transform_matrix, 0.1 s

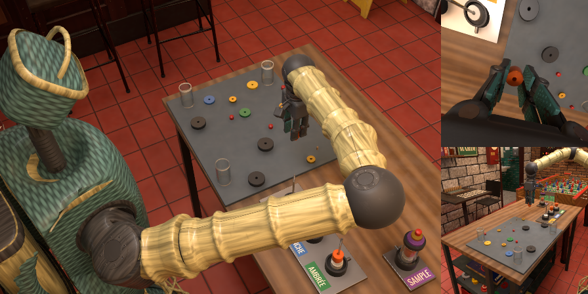R 687 -114 1030, 1 1 -100, 24 97 1, 25. Base. Camera -52 -792 2124, 37 54 -76, 77 -63 -7
matrix: -0.971 0.239 0.013 0.687 0.239 0.971 0.009 -0.114 -0.011 0.012 -1.000 1.030; gripper: 0.025
base: 0.000 0.000 0.000

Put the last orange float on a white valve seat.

matrix: -0.971 0.239 0.003 0.651 0.239 0.971 0.003 -0.149 -0.002 0.004 -1.000 1.053; gripper: 0.015
